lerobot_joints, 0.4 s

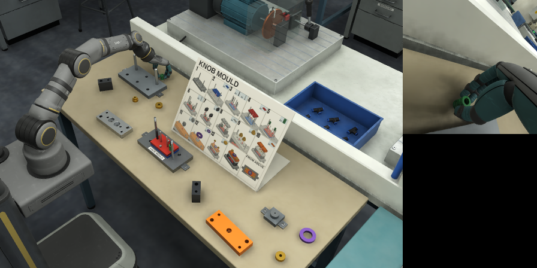R joints -18 54 -5 57 -34 52 73, 664 83 21, 0 0 -100, 76 -65 0, 14, tips 13 24 105, 18 50 106, 3 52 105. Torso joints 487. Base. Camera -242 -1083 1151, 49 50 -71, 72 -70 0
{"j1.pos": -17.7, "j2.pos": 53.9, "j3.pos": -4.6, "j4.pos": 56.7, "j5.pos": -34.1, "j6.pos": 52.2, "j7.pos": 73.2, "grip.pos": 18, "thumb_x.pos": 12.6, "thumb_y.pos": 23.9, "thumb_z.pos": 104.5, "index_x.pos": 17.5, "index_y.pos": 49.6, "index_z.pos": 105.8, "middle_x.pos": 3.3, "middle_y.pos": 51.6, "middle_z.pos": 105.5, "t1.pos": 487.4, "forward.pos": 0.0, "left.pos": 0.0, "turn_left.pos": 0.0}

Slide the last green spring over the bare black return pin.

{"j1.pos": -17.7, "j2.pos": 53.5, "j3.pos": -4.6, "j4.pos": 56.9, "j5.pos": -34.0, "j6.pos": 52.3, "j7.pos": 73.1, "grip.pos": 11, "thumb_x.pos": 13.5, "thumb_y.pos": 24.2, "thumb_z.pos": 104.7, "index_x.pos": 17.6, "index_y.pos": 47.8, "index_z.pos": 105.1, "middle_x.pos": 3.3, "middle_y.pos": 42.6, "middle_z.pos": 105.5, "t1.pos": 487.4, "forward.pos": 0.0, "left.pos": 0.0, "turn_left.pos": 0.0}
